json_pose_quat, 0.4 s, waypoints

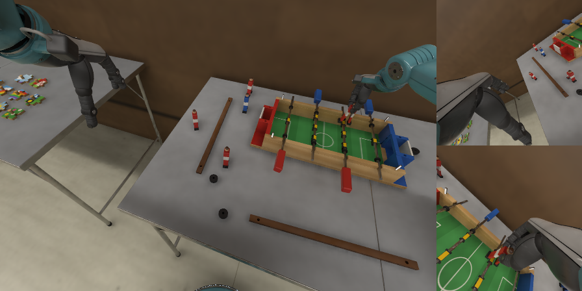R 702 -396 137, -2 0 -100, 96 -26 -2, 13, tips 15 31 124, 21 59 125, 4 59 125. L 448 245 319, -3 0 -100, -100 0 3, 96, tips 15 12 123, 21 -106 124, 4 -106 125. Base. Camera 161 6 555, 63 5 -77, 8 -100 0
{"right": {"position": [0.702, -0.396, 0.137], "rotation": [0.009, -0.795, -0.606, 0.007], "gripper": 0.013, "thumb": [0.015, 0.031, 0.124], "index": [0.021, 0.059, 0.125], "middle": [0.004, 0.059, 0.125]}, "left": {"position": [0.448, 0.245, 0.319], "rotation": [0.009, 0.707, -0.707, -0.009], "gripper": 0.096, "thumb": [0.015, 0.012, 0.123], "index": [0.021, -0.106, 0.124], "middle": [0.004, -0.106, 0.125]}, "base": [0.000, 0.000, 0.000]}

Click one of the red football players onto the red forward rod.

{"right": {"position": [0.702, -0.397, 0.111], "rotation": [0.008, -0.795, -0.607, 0.008], "gripper": 0.000, "thumb": [0.017, 0.045, 0.119], "index": [0.020, 0.049, 0.122], "middle": [0.004, 0.053, 0.123]}, "left": {"position": [0.448, 0.244, 0.319]}}
